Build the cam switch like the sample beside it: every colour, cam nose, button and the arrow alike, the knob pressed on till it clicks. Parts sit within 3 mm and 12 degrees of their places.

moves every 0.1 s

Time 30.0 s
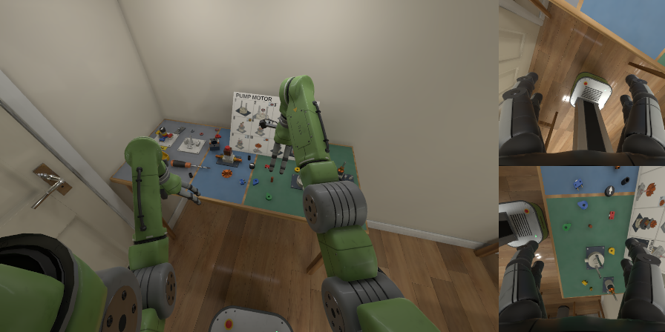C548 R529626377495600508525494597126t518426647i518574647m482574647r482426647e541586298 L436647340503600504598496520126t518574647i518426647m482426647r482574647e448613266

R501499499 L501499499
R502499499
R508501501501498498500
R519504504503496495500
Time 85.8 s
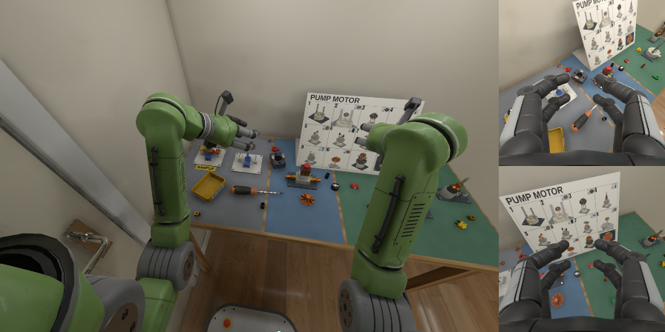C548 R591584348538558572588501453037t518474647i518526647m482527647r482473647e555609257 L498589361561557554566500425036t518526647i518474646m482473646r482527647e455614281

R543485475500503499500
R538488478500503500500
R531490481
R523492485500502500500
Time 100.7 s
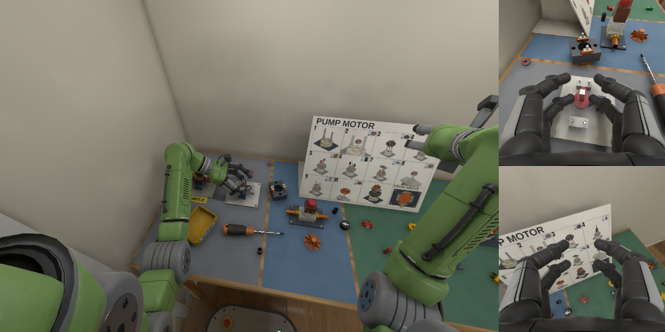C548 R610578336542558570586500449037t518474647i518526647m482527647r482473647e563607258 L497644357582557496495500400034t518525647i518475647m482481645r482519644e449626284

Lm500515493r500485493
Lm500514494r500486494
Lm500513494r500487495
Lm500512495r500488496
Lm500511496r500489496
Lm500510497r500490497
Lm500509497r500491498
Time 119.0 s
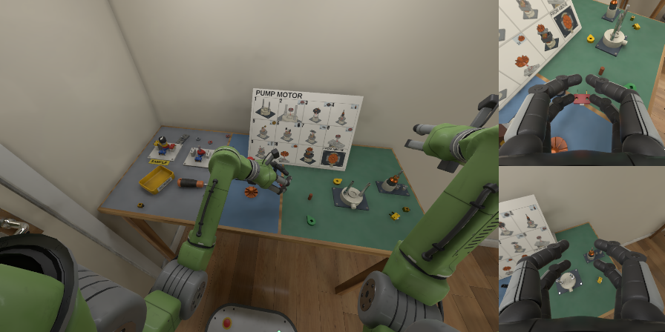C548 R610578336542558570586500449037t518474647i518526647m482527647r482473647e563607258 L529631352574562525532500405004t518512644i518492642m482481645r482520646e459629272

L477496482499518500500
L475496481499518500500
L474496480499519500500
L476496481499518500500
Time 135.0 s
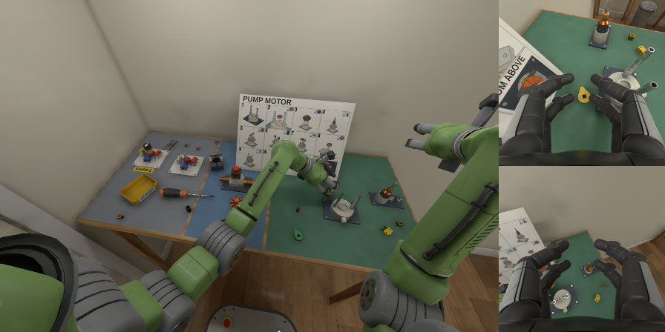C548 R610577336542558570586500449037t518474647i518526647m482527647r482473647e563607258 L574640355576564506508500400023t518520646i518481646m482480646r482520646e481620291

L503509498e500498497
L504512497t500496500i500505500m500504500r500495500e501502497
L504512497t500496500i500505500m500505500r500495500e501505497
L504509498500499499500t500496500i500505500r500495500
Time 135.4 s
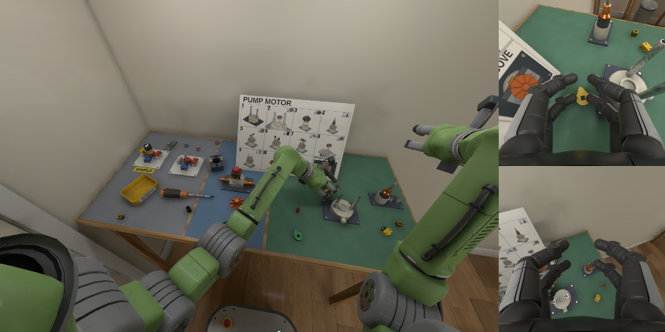C548 R610578336542558570586500449037t518474647i518526647m482527647r482473647e563607258 L576646354576564506508500400012t518514646i518487647m482486646r482514646e482621290

L503509498t500496500i500505500m500505500r500495500
L502506498t500496500i500505500m500505500r500495500
L501503498t500496500i500505500m500505500r500495500
L499503498t500496500i500505500m500504500r500495500
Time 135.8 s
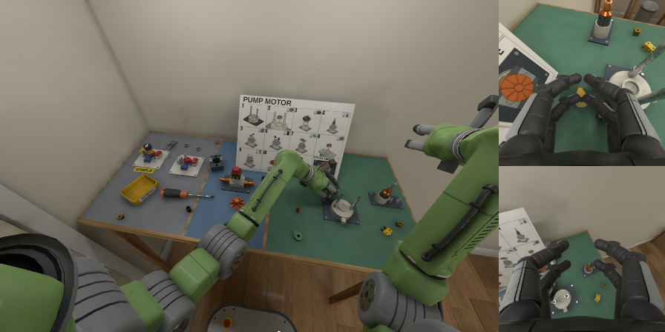C548 R610578336542558570586500449037t518474647i518526647m482527647r482473647e563607258 L578648354577564507509500400001t518509646i518492647m482491646r482508646e482622290

L499503499t500496500i500504500m500504500r500496500
Lt500496500i500503500m500505500r500496500
Lt500496499i500507497m500506498r500494498
Lt500484492i500525486m500522488r500476487
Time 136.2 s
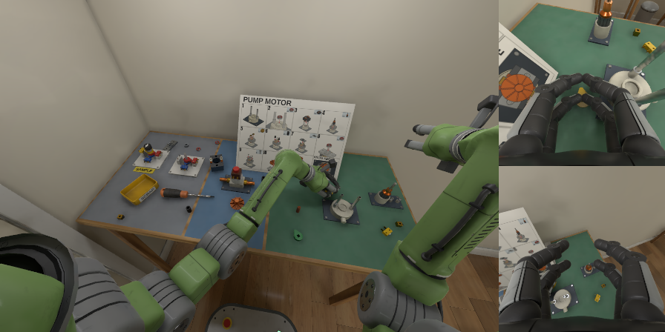C548 R610578336542558570586500449037t518474647i518526647m482527647r482473647e563607258 L578648354577563507509500400000t518507647i518494647m482494646r482506647e482622290

L498503499t500491496i500515493m500513494r500485493
L495503499t500497499i500506498m500504499r500494498
L492503500i500505498m500503499r500495498
L489503501t500497498r500495497
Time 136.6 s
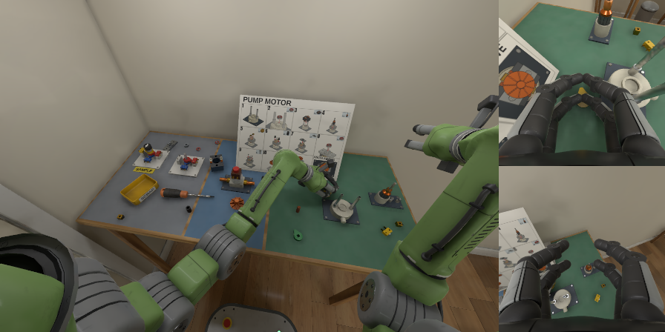C548 R610578336542558570586500449037t518474647i518526647m482527647r482473647e563607258 L576648354577563507509500400000t518507647i518495647m482494646r482506647e481622290

L487503501t500497498i500505497r500495497
L485503502
L485503502
L485503502m500503499r500495498
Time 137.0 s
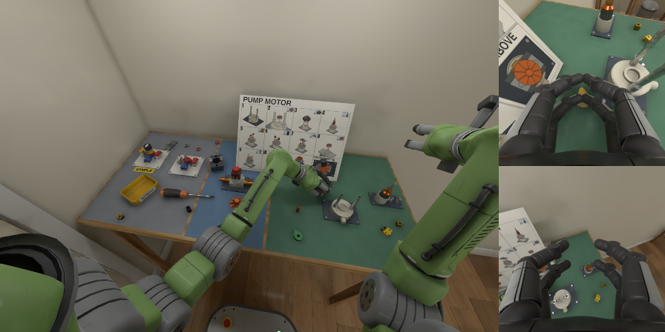C548 R610578336542558570586500449037t518474647i518526647m482527647r482473647e563607258 L571648355577563507509500400000t518507646i518495646m482494646r482507647e479623289

L485503501m500502499
L484503501
L485503502t500498499i500504498
L488502501t500498498
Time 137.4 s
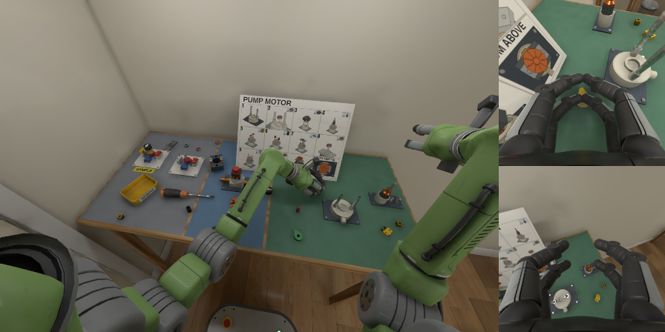C548 R610578336542558570586500449037t518474647i518526647m482527647r482473647e563607258 L565648356577563507509500400000t518508646i518495646m482494645r482507647e476624289

L491502501m500502499r500496498
L494502500
hold
hold
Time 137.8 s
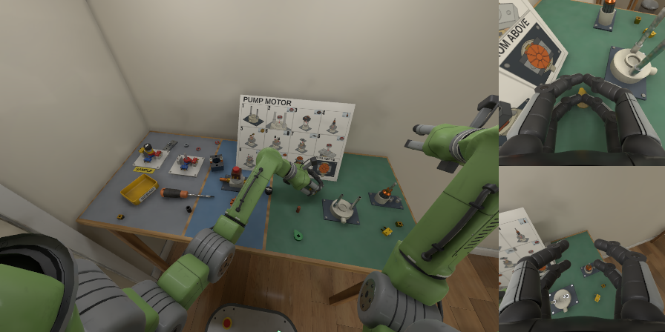C548 R610578336542558570586500449037t518474647i518526647m482527647r482473647e563607258 L563648357577563507509500400000t518508646i518495646m482494645r482507646e475624288

hold
L499496499
L498490499
L499484499500502500500
L500483499500505500500t500498499m500502499r500497498
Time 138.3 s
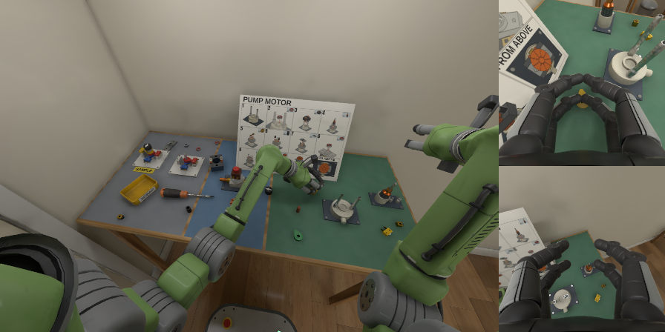C548 R610578336542558570586500449037t518474647i518526647m482527647r482473647e563607258 L563645356577564506508500400000t518508646i518495646m482493646r482506646e475623289

L500485499500508500500t500504500i500496500m500496500r500503500
L500489499500510500500t500515501i500483501m500484501r500516501
L500492499500511500500t500521501i500475501m500477501r500523501
L500492499500511500500m500480501r500520501
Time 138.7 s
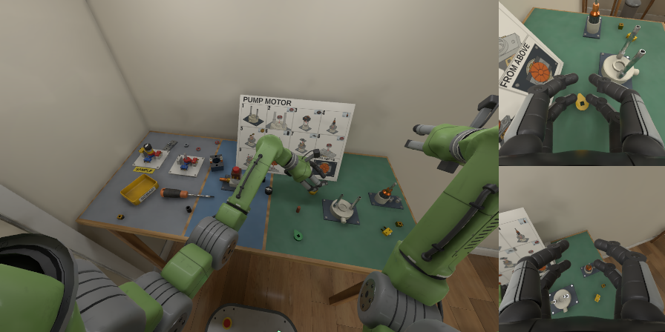C548 R610578336542558570586500449037t518474647i518526647m482527647r482473647e563607258 L564640356577564495494500400023t518521647i518482647m482481646r482518647e477618294

L499493499500511500500m500489500r500512500
L499495499500511500500
L499498500500510500500i500499500r500501500
L499502500500510500500
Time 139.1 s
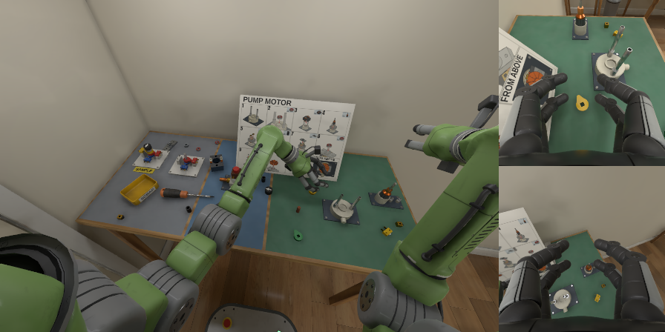C548 R610578336542558570586500449037t518474647i518526647m482527647r482473647e563607258 L564638356575564483478500402044t518530647i518470647m482470646r482530647e479613300

L499506500500509500500t500499500m500501500r500499500
L500507500500507500500
L500505500500505500500i500501500
L499503499501503500500
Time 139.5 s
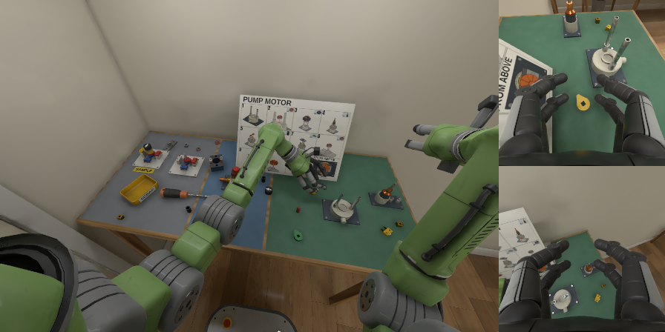C548 R610578336542558570586500449037t518474647i518526647m482527647r482473647e563607258 L564641356572564474467500406042t518529647i518470647m482471646r482529647e481610304

L498502499
hold
hold
hold
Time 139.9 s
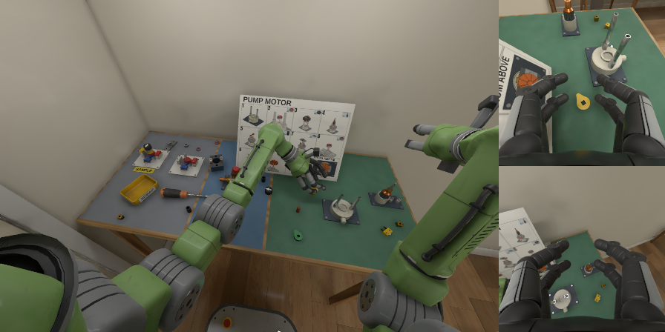C548 R610578336542558570586500449037t518474647i518526647m482527647r482473647e563607258 L564641356572564474466500406042t518529647i518471647m482471646r482529647e481610305

L499506498500503500500
L498512497500506500500
L497516498500505500500
L497516498500504500500
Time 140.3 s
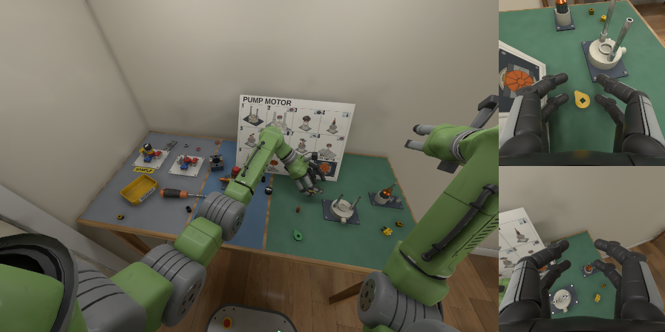C548 R610578336542558570586500449037t518474647i518526647m482527647r482473647e563607258 L563647355570564469460500408042t518529647i518471647m482471646r482529647e482609306

L498513498
L498508499
hold
hold
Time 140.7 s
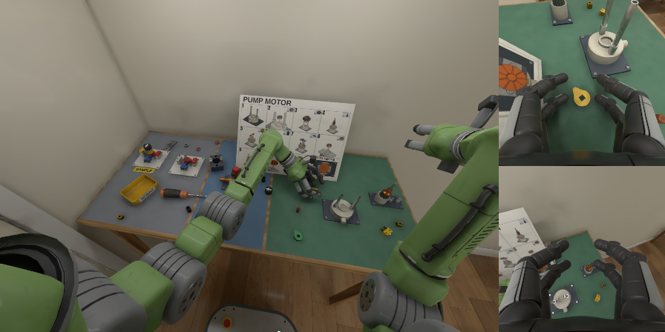C548 R610578336542558570586500449037t518474647i518526647m482527647r482473647e563607258 L563650355570564468459500409042t518529647i518471647m482471646r482529647e482610307

Lt500497500i500504500m500502500r500496500
L499500499t500491500i500509500m500508500r500491500
Lt500491500m500509500
Lt500496499i500507498m500506499r500492498
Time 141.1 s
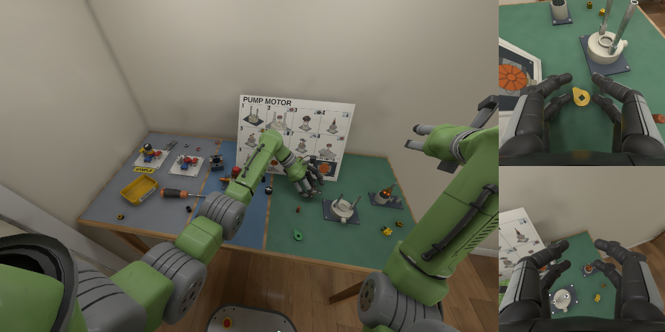C548 R610578336542558570586500449037t518474647i518526647m482527647r482473647e563607258 L563650355570564468459500409026t518521647i518479647m482478646r482523647e482610307

Lt500493498i500512496m500511497r500487496
Lt500491497i500515495m500514496r500484495
Lm500513496
Li500506498
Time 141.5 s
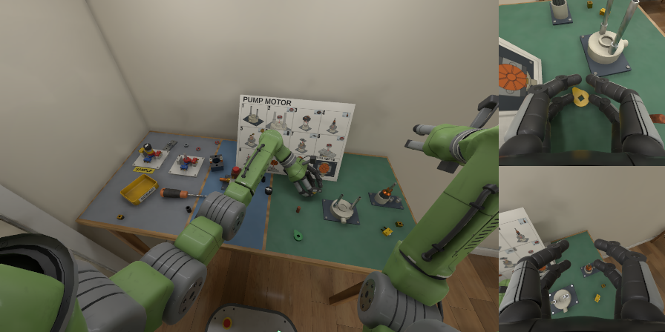C548 R610578336542558570586500449037t518474647i518526647m482527647r482473647e563607258 L563650355570564468459500409003t518512644i518493642m482480646r482519646e482610307

Lr500488496
hold
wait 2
L499493499
L499487499
